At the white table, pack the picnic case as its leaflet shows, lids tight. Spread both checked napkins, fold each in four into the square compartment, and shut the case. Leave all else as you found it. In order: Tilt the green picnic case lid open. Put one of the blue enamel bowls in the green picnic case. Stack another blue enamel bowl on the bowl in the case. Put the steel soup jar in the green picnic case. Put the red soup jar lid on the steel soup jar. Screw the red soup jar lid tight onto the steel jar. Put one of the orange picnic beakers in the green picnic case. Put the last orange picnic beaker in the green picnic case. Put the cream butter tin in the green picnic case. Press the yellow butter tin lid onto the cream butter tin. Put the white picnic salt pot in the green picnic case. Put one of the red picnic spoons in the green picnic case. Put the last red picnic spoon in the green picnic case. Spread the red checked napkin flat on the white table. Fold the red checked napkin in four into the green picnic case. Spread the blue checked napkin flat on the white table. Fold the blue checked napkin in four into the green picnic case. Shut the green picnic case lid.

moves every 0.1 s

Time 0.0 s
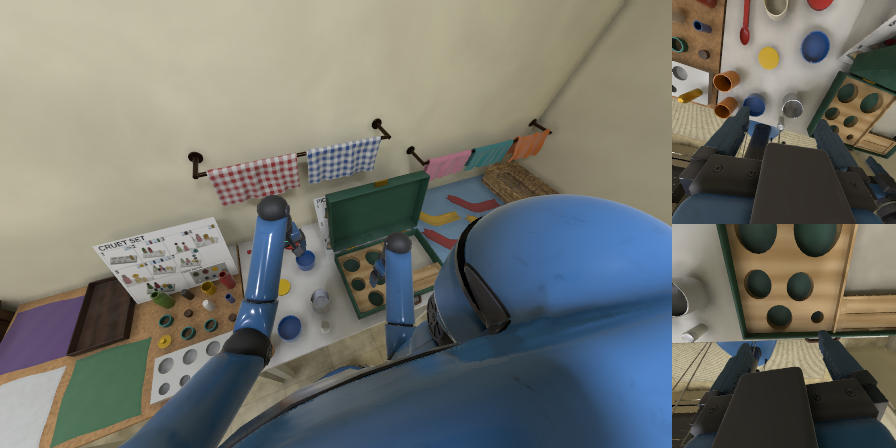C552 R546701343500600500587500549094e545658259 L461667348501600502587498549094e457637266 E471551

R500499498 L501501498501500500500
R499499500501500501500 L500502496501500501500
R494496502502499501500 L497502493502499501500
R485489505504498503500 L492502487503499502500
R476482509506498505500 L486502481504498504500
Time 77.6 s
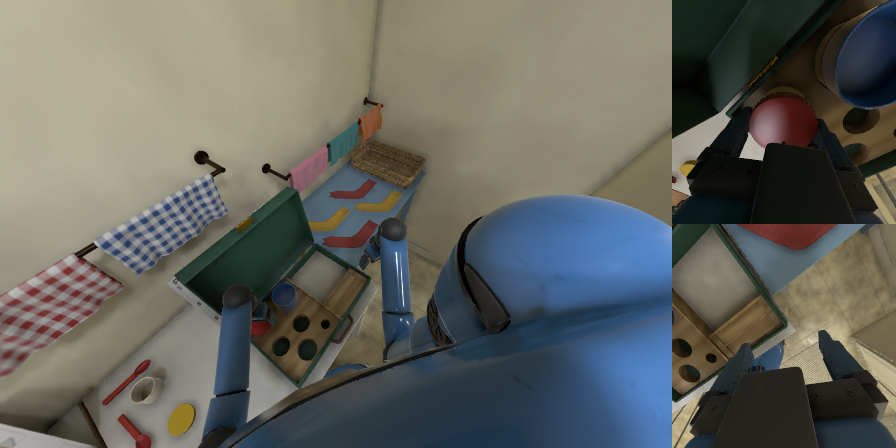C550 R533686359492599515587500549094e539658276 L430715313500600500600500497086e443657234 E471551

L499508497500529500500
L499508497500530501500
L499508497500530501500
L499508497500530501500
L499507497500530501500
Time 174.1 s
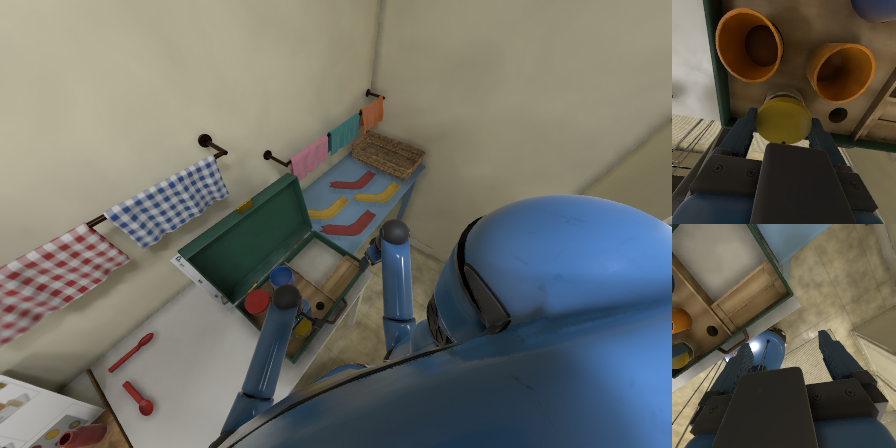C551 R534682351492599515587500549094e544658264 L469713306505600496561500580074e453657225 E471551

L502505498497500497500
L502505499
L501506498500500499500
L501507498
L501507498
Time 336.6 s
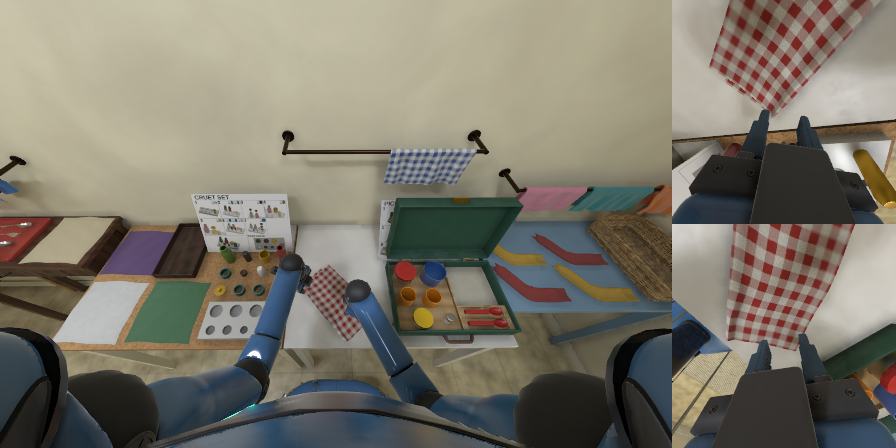C551 R518722325505599510535488593041e551658240 L467722346504599511466512407041e449656254 E500550

R503500519497484501505 L507500484497485501505
R502500518497485501500 L507501484496485501500
R501500517497485501504 L508501486497485501504
R500500514498485501500 L508501487497485501500
R500501512498485500500 L508501488497485501500
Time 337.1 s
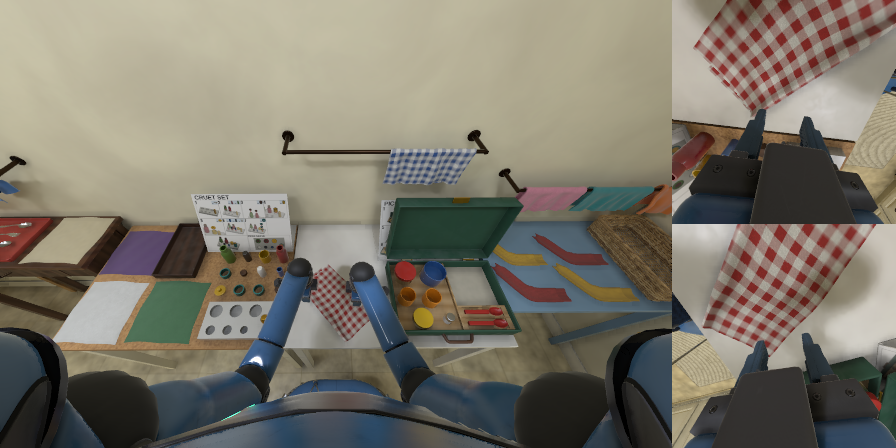C551 R519722336500600505506495600050e547657251 L471722339500600506494506400050e449657251 E500550

R499501510498485500500 L509501489498485500500
R498501510499484500500 L510501490499485499500
R496502509500484499500 L511502491499485500500
R494502508500485499500 L511503491499484500500
R493502508500485500500 L511503491499484499500
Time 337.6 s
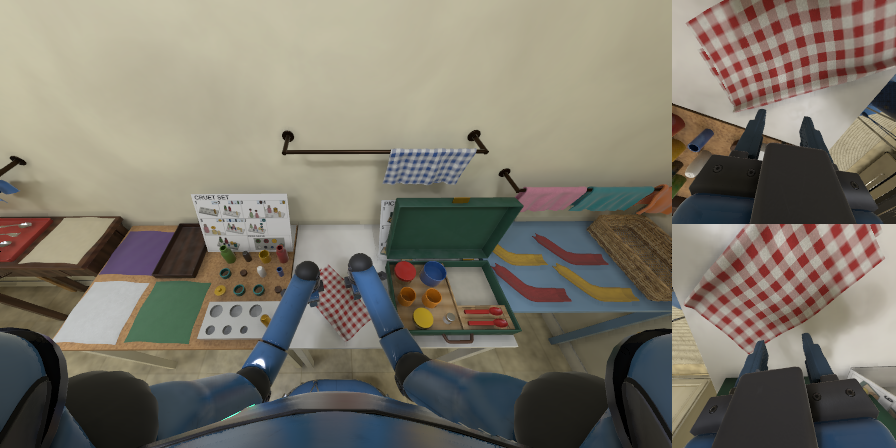C551 R518722342500600503476497597050e545655259 L476722334499600503525503403050e450657250 E500550

R492503507499484500500 L512504491499485499500
R491504506499484500500 L513505492499485500500
R490504505500485500500 L513504493499485500500
R489503505500486500500 L512504493500486500500
R489502504500487500500 L512504493500487500500
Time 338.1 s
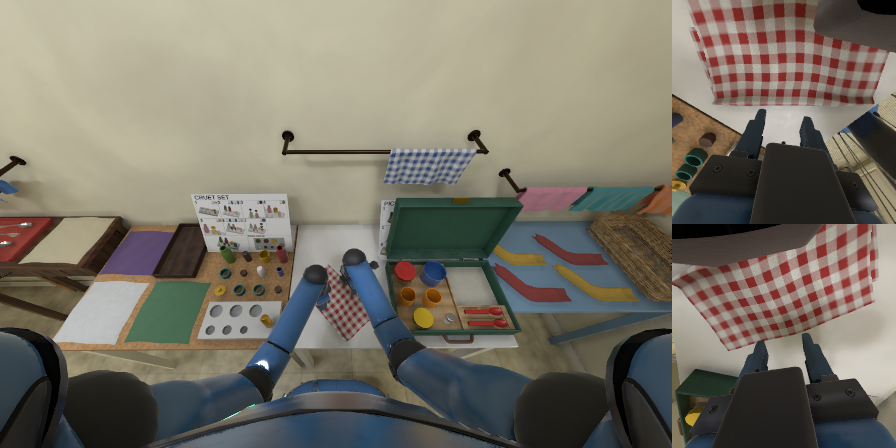C551 R513724346499600501451499587050e541652265 L482724331499600501549501413050e451657250 E500550

R490501503501490500500 L510504495499489499500
R492500502501492500500 L508503496500492499500
R494499501501494500500 L506502497500495500500
R496498501501497500500 L504502498500497500500
L502501498
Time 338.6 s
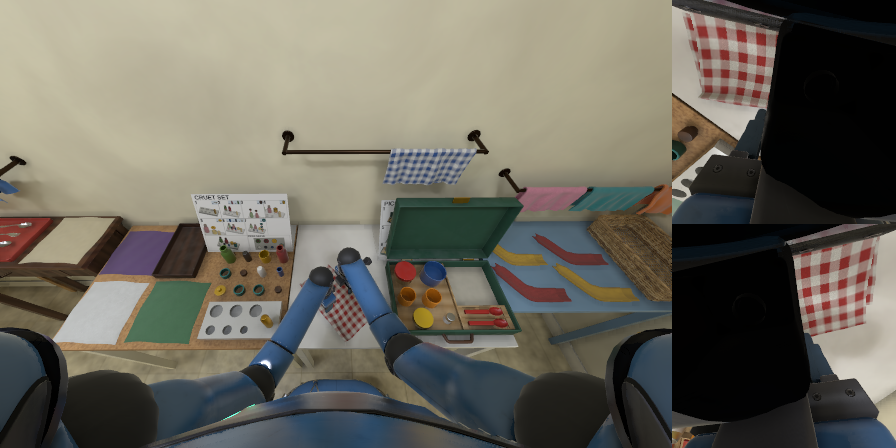C551 R509725348500600501437500578050e540651268 L487725330499600500563501423050e452656251 E500550

hold
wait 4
R499496502
hold
hold
hold
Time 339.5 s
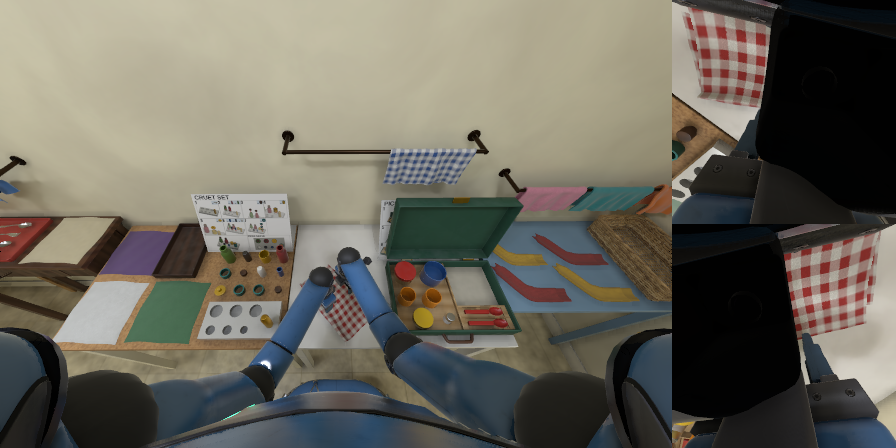C551 R509725348500600500437500578050e539651268 L487725330499600500563501423050e452656251 E500550

R498498503 L500503500
R497500505502499501504 L499505501500500500504
R496501508 L498507502
R496501509503500501506 L498510503500500500506
R496502509 L499511502
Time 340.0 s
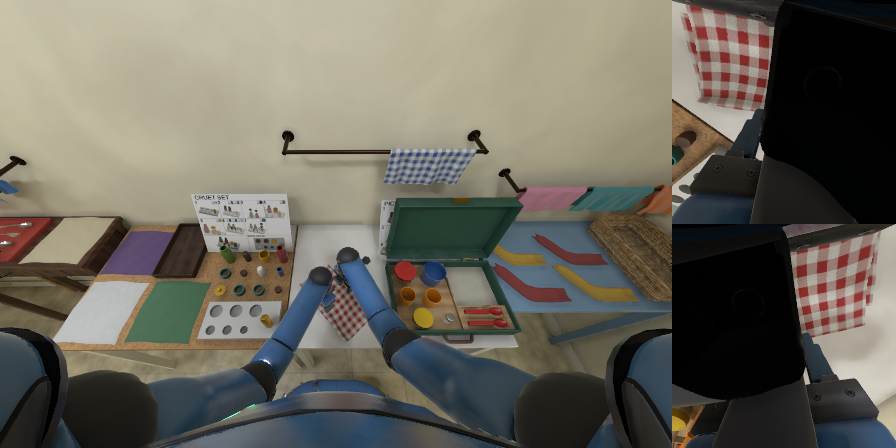C551 R508729350500600501436499577055e539650270 L486729331499600500563500423056e453656253 E500550

R496503508 L500511500
R496501507 L500511499
R496499508504500502500 L500512498
R495498509505500502500 L500512498
R494497511505500502500 L500511497
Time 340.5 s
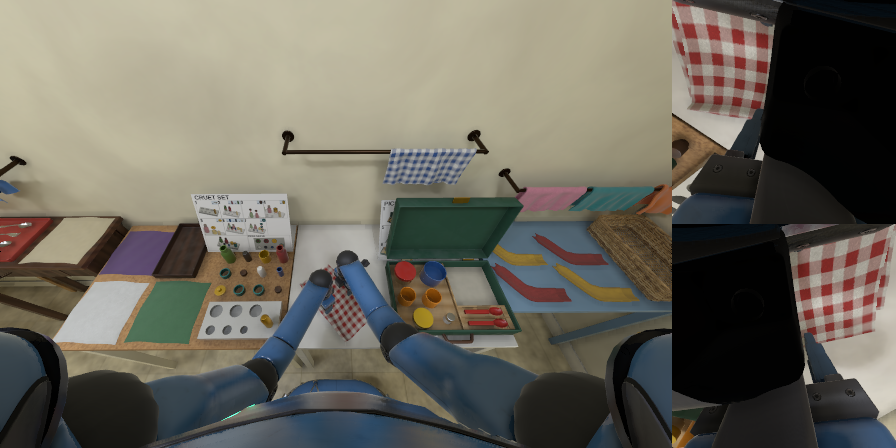C551 R508735350500600500437500577056e537649273 L486735332499600500563500423056e453656255 E500550

R493496511 L500511497
R492494511506500502500 L498511496
R489492511 L496509494
R487491509 L494508492
R486488509 L494506493
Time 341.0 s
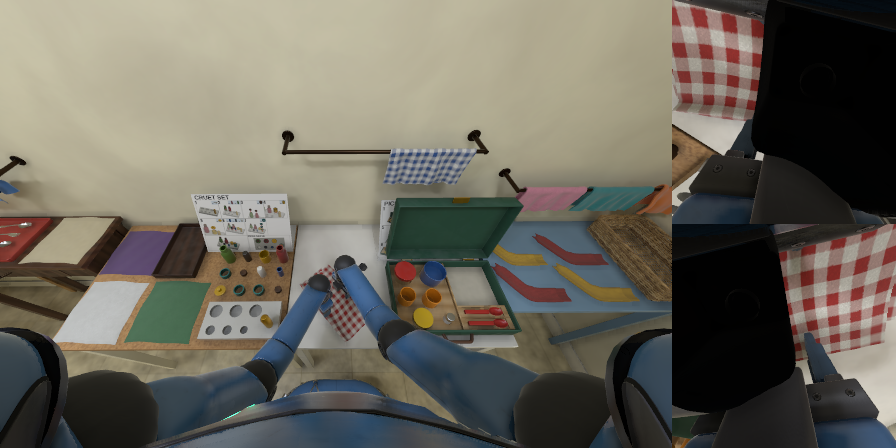C551 R506740348500600500437500577056e536648274 L484740330499600500563500423056e453656254 E500550

R487486509 L494504493
R488484511506500503500 L496502495
R490484512 L498501496
hold
R492483514
hold
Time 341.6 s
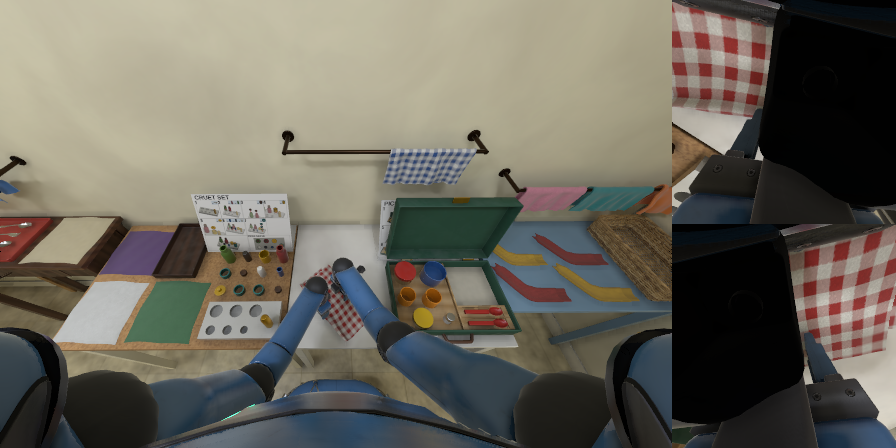C551 R505741347500600500437500577056e535648273 L482741329499600500563500423056e452656252 E500550

hold
R492483514 L499500497
R491483513 L498501497
R490483511 L497501496
R489483510 L497500495
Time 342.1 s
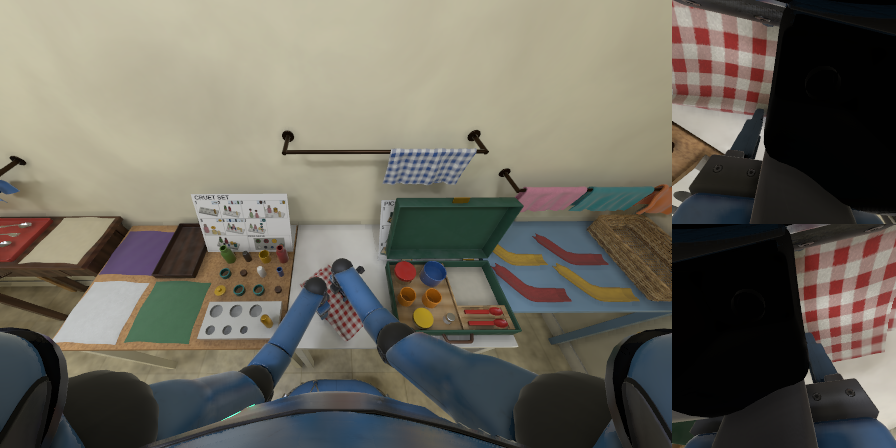C551 R504741346500600501437500577056e535648273 L481741328499600500563500423056e451656251 E500550

R489484510505500503500 L497500495
R490485510 L497501495
R490485509 L497501495
R490485509505500502500 L497501495
R490486509 L497501495
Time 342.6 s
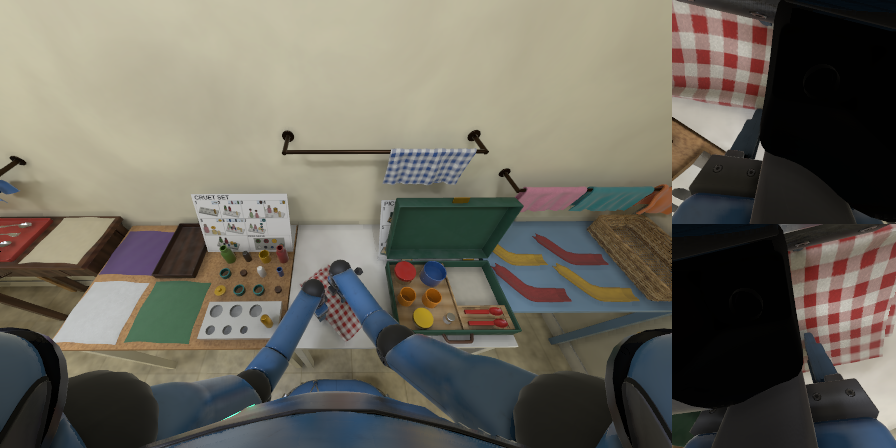C551 R502741345500600501437499577056e535649272 L479741326499600500563500423056e450657249 E500550

R490486508504500502500 L497501496
R490486508 L498500497
L498500497
R493486511
R493486511
hold
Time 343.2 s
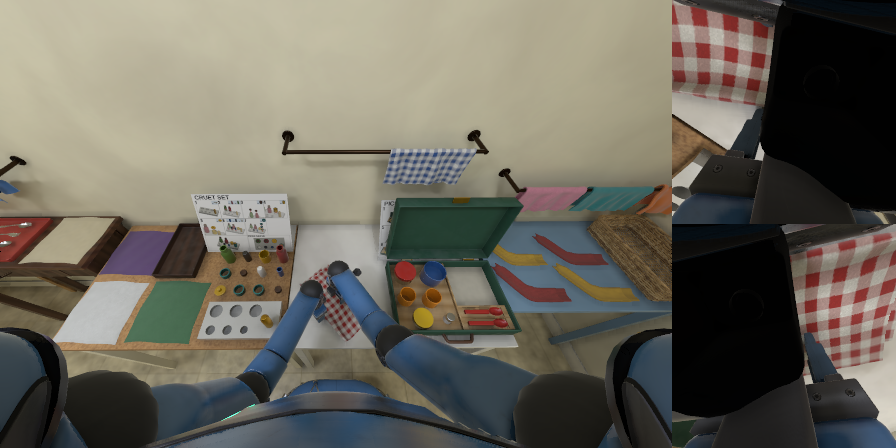C551 R501741344500600500437500577056e534649272 L478741325499600500563500423056e450657248 E500550

hold
R494483511 L500496498
R496479510504500502497 L500491497500500500497
R498474507503503502500 L500486498500503500500
R500472505503506501500 L499482498500506500500
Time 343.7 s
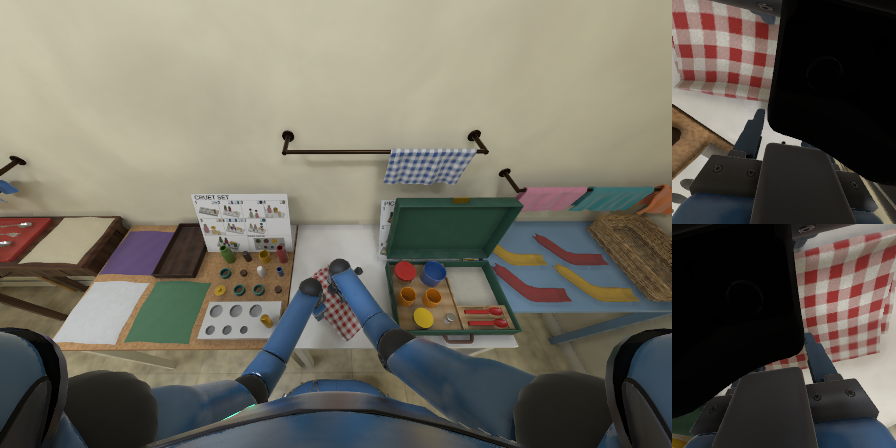C551 R502736343500600500439500579054e536650269 L478736325500600500561500421053e449657247 E500550

R502476504503510501500 L496484500500510500494
R505482501502514501488 L494488503500514501488
R507487497501516501500 L493491505500516501500
R509490494501516500494 L492493506500516500494
R509493492501515500500 L491496506500515500500
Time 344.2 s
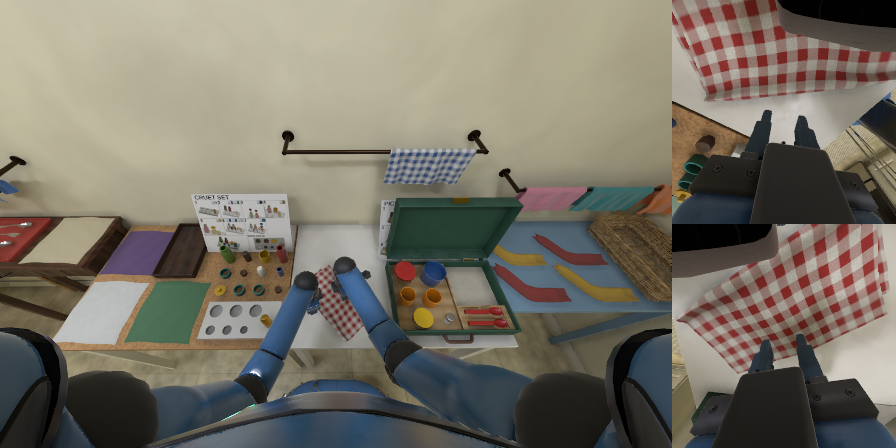C551 R506730341500600500463500593035e539653264 L474730328499600500537500407035e449657246 E500550

R508496491500515500500 L490497506500515500500
R506498490500516500500 L490499506500516500500
R505500488500516500500 L490500507501516500500
R505501485500515500500 L490501507501515500500
R504501483500515500500 L489501507500515500500
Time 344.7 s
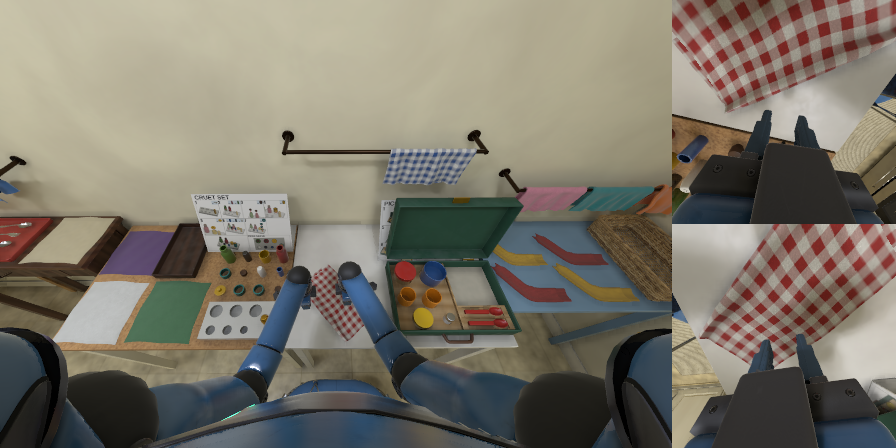C551 R510729336500600501493499600035e543655257 L468729333500600500508501400035e448657249 E500550

R504501482500516500500 L489501507500516500500
R504501480500516500500 L488500508500516501500
R504501479500515500500 L488500508500515501500
R503501479500515500500 L489501508501515500500
R502501478500515500500 L491501509501516500500
